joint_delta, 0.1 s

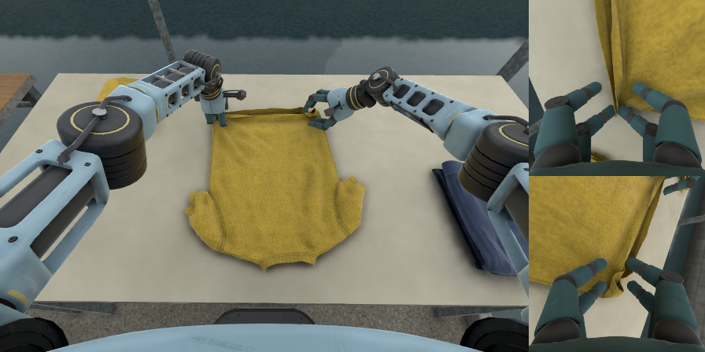R joints 73 26 -93 42 -49 45 130, 683 -145 48, 36 61 -71, 61 43 67, 26, tips 19 -21 131, 19 21 131, -19 23 131, -19 -23 131. L joints 78 0 -104 20 -88 55 -157, 701 138 28, 34 0 -94, -94 0 -34, 40, tips 19 28 131, 19 -28 131, -19 -8 130, -19 9 130. Torso joints 691. Base. Head 0 57. Camera 125 -1 578, 54 0 -84, 0 -100 0

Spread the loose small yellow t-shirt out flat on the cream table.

R502503497506496493508504t500498500i500502500m500501500r500499500 L497492502484502500492501t500500500i500500500m500510495r500489495
